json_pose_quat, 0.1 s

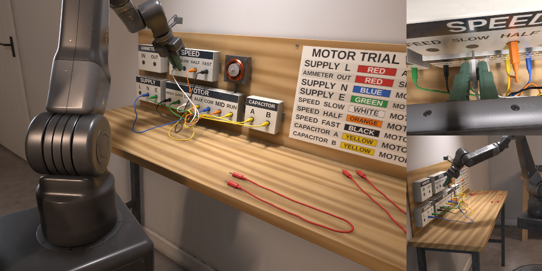R 537 432 1054, 55 17 -82, 30 -95 0, 11. Base. Camera -32 -545 1187, 55 76 -34, 82 -57 5
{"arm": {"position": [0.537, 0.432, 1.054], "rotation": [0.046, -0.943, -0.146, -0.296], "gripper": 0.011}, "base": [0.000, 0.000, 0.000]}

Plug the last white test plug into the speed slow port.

{"arm": {"position": [0.544, 0.435, 1.055], "rotation": [0.047, -0.942, -0.146, -0.299], "gripper": 0.000}}
